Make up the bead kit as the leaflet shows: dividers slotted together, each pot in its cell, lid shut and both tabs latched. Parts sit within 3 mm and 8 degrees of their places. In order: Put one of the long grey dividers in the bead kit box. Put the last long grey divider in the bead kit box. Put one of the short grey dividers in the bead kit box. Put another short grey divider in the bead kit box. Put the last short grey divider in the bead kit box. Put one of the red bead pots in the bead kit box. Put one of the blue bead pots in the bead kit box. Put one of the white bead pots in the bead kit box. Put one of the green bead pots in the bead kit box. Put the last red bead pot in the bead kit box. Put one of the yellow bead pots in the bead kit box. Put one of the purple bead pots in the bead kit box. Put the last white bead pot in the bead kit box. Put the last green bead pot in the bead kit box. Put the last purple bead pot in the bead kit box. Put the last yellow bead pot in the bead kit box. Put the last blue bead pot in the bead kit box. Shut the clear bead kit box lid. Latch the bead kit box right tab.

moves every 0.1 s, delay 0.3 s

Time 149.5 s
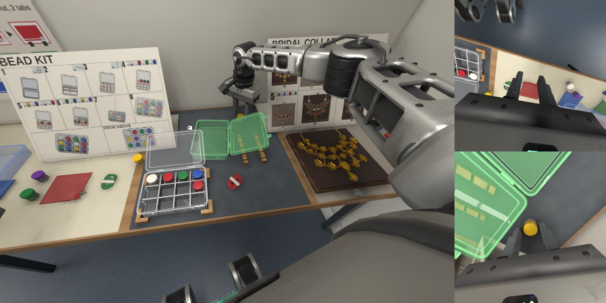C548 R515599385501600500420500560038e558531329 L405565275500600500402500480031e376512209 E477549

hold
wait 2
R500489500
R500478500500501500500
R500470500501505501500e506482500 Le500500500
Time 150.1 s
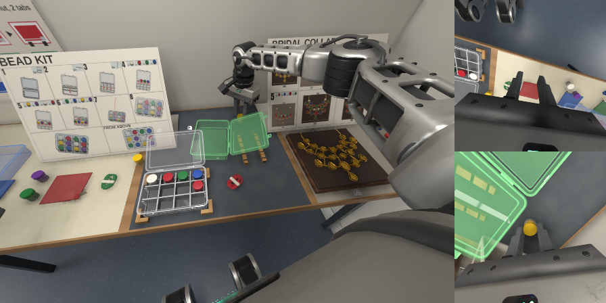C548 R514599385500600500420500560026e558531329 L405565275500600500402500480031e376512209 E477549

R499468498502509501500
R493464491502513501500
R484465481502515502500
R476476470502513502500
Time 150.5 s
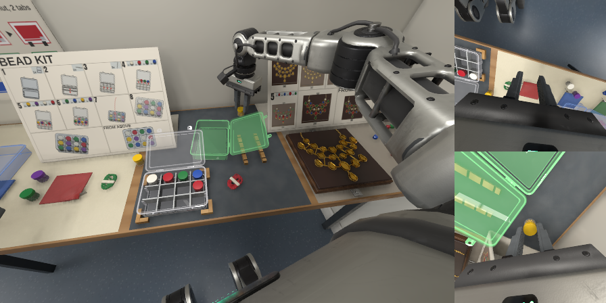C548 R514587385500600502425498566026e561524329 L405565275500600500402500480031e376512209 E477549

R471489462502510501500
R469496459501509500500
R469499459501508501500
R469501458501507501500
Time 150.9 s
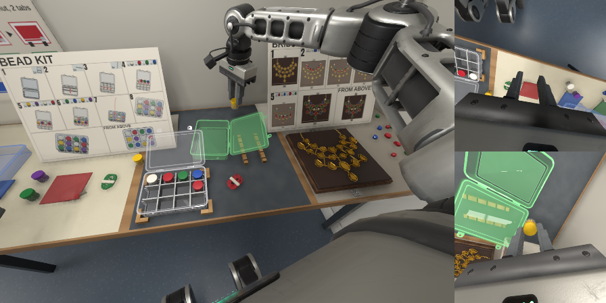C548 R506577375498600505438495578026e564519328 L405565275500600500402500480031e375512209 E477549

R468500458501507501500
R468499458501507501500e482492501
R468500459500507501500
R469501459500507501500
